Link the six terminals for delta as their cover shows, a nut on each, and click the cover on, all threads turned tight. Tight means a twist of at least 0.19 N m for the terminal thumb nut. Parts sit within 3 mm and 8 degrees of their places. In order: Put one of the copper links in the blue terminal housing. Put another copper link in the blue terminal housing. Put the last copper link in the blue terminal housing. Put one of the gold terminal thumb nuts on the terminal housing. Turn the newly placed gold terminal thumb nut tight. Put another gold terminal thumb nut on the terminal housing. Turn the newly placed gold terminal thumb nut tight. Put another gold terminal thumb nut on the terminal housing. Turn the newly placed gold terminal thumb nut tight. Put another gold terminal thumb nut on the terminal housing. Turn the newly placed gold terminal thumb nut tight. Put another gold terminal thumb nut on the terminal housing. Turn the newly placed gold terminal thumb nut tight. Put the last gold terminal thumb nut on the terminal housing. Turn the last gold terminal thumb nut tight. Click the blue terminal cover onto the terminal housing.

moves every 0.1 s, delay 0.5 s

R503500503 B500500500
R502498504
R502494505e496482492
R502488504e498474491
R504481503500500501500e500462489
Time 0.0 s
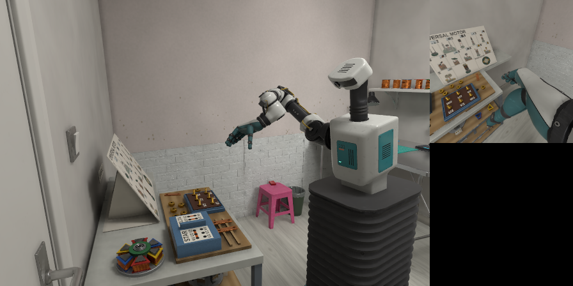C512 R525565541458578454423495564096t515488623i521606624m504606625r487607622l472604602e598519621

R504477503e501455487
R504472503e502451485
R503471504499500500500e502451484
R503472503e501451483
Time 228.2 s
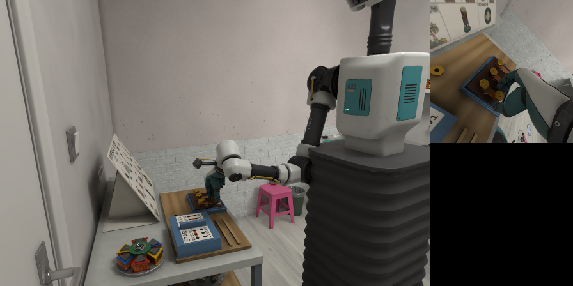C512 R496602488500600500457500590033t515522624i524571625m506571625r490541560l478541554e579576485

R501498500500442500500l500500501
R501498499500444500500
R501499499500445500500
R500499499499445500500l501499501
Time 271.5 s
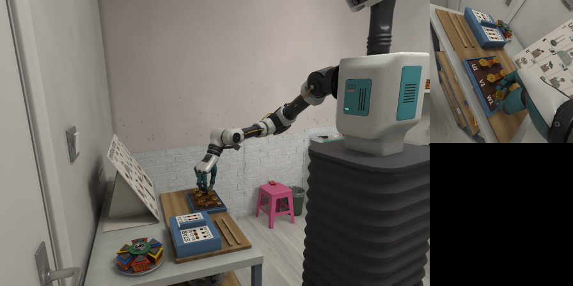C512 R490603513500600500428500430017t514531624i524563626m507564625r490542556l478542551e576546568

R500499499501563500500
R501499498501563499500
R501499498501564499500
R500499498501564499500
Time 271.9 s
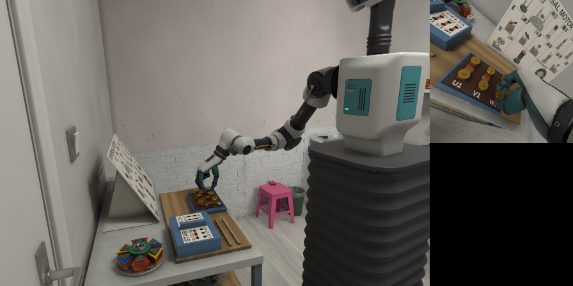C512 R491603513500600499401500489017t514531624i524563626m507564625r490543556l478542551e585561556

R500499498501564499500
R500498498501555499500t501506499i499496499m500498499
R501498498501533499500t500501500i500499500m500499500
Rt500498500i500502500m500502500
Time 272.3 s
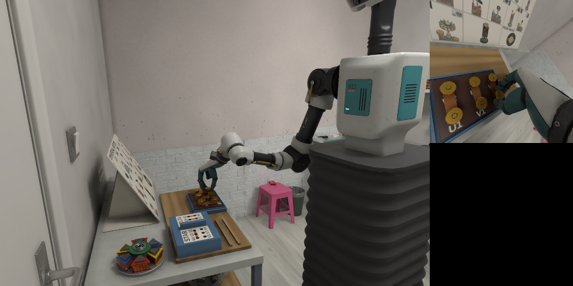C512 R490603513499600498424501565017t516531624i524563626m507563625r490543556l478542551e584578524

R501499499500503500500t501496500i500504500m500503500
R501498499500492500500t501493500i500509500m500507500r500499501l500499501
R501497499500471500500t500494500m500507500r500497503l500500503
R502496500500450500500i500505500m500504500r500498506l500499504
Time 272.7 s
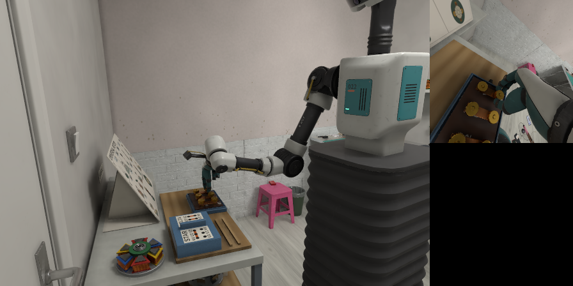C512 R490603512499600499490500600018t515530624i524563626m507563625r490543556l478542551e570576505

R503496501500440500500i500501500l501498506
R502496501501438501500
R501497500501437501500r500500502l500500502
R501498499500436501500r500500502l500500502
